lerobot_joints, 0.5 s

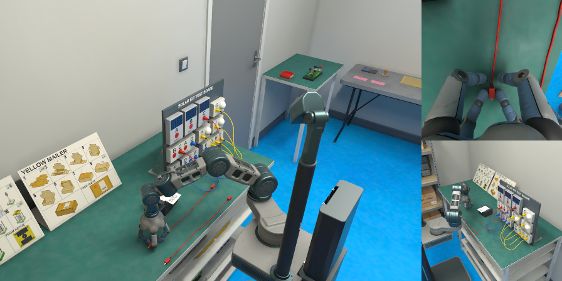R joints 35 -90 49 70 1 62 -85, 473 304 21, 0 -2 -100, -76 65 -1, 34, tips 0 -29 158, 29 0 158, 0 24 158, -25 0 159. Torso joints 586. Base. Camera -319 1044 1214, 49 -69 -53, -80 -60 4
{"j1.pos": 34.7, "j2.pos": -90.3, "j3.pos": 49.3, "j4.pos": 70.0, "j5.pos": 0.9, "j6.pos": 61.6, "j7.pos": -84.9, "grip.pos": 21, "thumb_x.pos": 0.0, "thumb_y.pos": -28.5, "thumb_z.pos": 157.5, "index_x.pos": 28.5, "index_y.pos": 0.0, "index_z.pos": 158.1, "middle_x.pos": 0.0, "middle_y.pos": 24.4, "middle_z.pos": 158.3, "ring_x.pos": -24.8, "ring_y.pos": 0.0, "ring_z.pos": 158.5, "t1.pos": 585.8, "forward.pos": 0.0, "left.pos": 0.0, "turn_left.pos": 0.0}

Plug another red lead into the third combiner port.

{"j1.pos": 34.7, "j2.pos": -90.3, "j3.pos": 49.3, "j4.pos": 70.0, "j5.pos": 0.9, "j6.pos": 61.6, "j7.pos": -84.9, "grip.pos": 9, "thumb_x.pos": 0.0, "thumb_y.pos": -28.9, "thumb_z.pos": 157.0, "index_x.pos": 28.6, "index_y.pos": 0.0, "index_z.pos": 158.0, "middle_x.pos": 0.0, "middle_y.pos": 9.2, "middle_z.pos": 155.2, "ring_x.pos": -8.9, "ring_y.pos": 0.0, "ring_z.pos": 154.8, "t1.pos": 585.8, "forward.pos": -0.2, "left.pos": 0.0, "turn_left.pos": 0.0}
